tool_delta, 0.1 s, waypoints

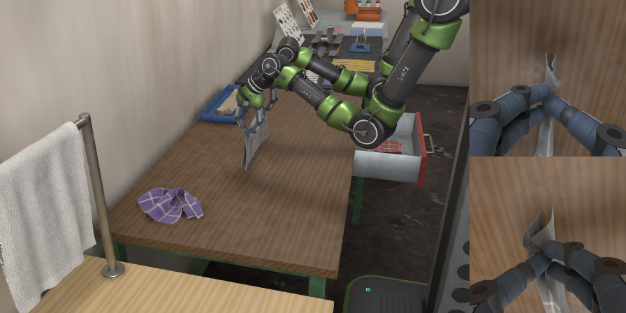R 91 591 1576, -6 100 2, 91 6 -42, 0, tips 0 -7 145, 12 5 146, -12 5 147. L 28 591 1373, -7 100 2, -95 -7 29, 0, tips 0 6 145, 12 -6 147, -12 -5 147. Base. Camera 1585, -1 45 89, 100 3 0

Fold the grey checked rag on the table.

R506539521509499501500t500513494i500491496m500489495 L501461521491500500500t500487494i500511495m500512495 B500500500
